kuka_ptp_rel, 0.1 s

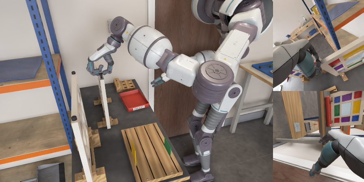R joints -39 6 -5 134 -28 -38 -25, 300 -269 -20, 37 -63 -69, 86 52 -1, 119, tips 21 -14 152, 30 130 154, 6 130 154. L joints 72 48 -58 109 44 -88 58, 716 218 327, 2 2 -100, -99 -14 -2, 3, tips 24 -41 133, 27 -75 136, 9 -54 93. Torso joints 568. Base. Camera 643 1110 774, -9 -85 -53, -99 13 -4

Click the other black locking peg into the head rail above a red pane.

L: PTP_REL {A1 -0.15, A2 0.09, A3 0.07, A4 0.11, A5 -0.14, A6 0.27, A7 0.13}
L: GRIP(0.3)
L: SET_thumb({thumb_x 0.5, thumb_y -3.1, thumb_z -1.9})
L: SET_index({index_x 0.3, index_y 3.1, index_z -2.3})
L: SET_middle({middle_x 0.0, middle_y 0.0, middle_z -1.0})
